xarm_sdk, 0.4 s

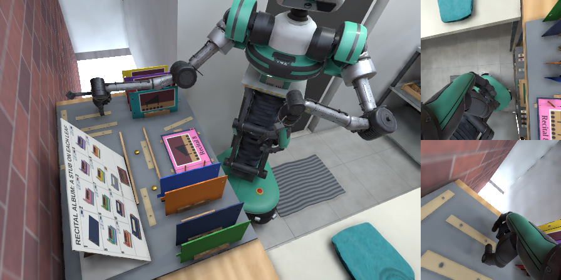R 355 -695 39, 0 0 -100, -75 -66 0, 19, tips 17 23 107, 17 70 108, 6 44 74, -10 40 66, -21 39 60. L 376 23 164, -17 -62 -77, -21 -74 64, 10, tips 15 -35 124, 24 -59 126, 6 -60 125, -10 -40 66, -21 -39 59. Base. Camera 1060 -30 868, -66 -14 -74, -32 94 11
right.set_servo_cartesian([355.2, -695.3, 38.5, -180.0, 0.3, -48.6])
right.set_gripper_position(170)
right.move_thumb(16.7, 22.8, 106.6)
right.move_index(16.8, 70.3, 107.9)
right.move_middle(6.0, 43.8, 74.2)
right.move_ring(-9.9, 40.3, 66.2)
right.move_little(-21.3, 39.5, 59.6)
left.set_servo_cartesian([375.7, 22.8, 164.2, 140.3, -0.2, -15.4])
left.set_gripper_position(87)
left.move_thumb(15.2, -34.5, 124.1)
left.move_index(23.6, -59.0, 125.5)
left.move_middle(6.2, -59.7, 125.0)
left.move_ring(-9.7, -40.1, 65.6)
left.move_little(-21.5, -39.0, 59.5)
base.move(0.0, 0.0, 0.0)

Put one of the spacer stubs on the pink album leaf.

right.set_servo_cartesian([354.4, -695.3, 6.9, -180.0, 0.1, -48.7])
right.set_gripper_position(168)
right.move_thumb(16.7, 22.9, 106.6)
right.move_index(16.8, 70.4, 108.1)
right.move_middle(6.1, 43.8, 74.1)
right.move_little(-21.5, 39.5, 59.0)
left.set_servo_cartesian([375.9, 22.8, 164.4, 140.3, -0.2, -15.4])
left.set_gripper_position(89)
left.move_thumb(15.3, -34.3, 124.2)
left.move_index(23.7, -59.4, 125.1)
left.move_middle(6.3, -59.9, 125.1)
left.move_ring(-9.7, -40.2, 65.2)
left.move_little(-21.1, -39.2, 59.1)
base.move(0.0, -0.1, 0.0)
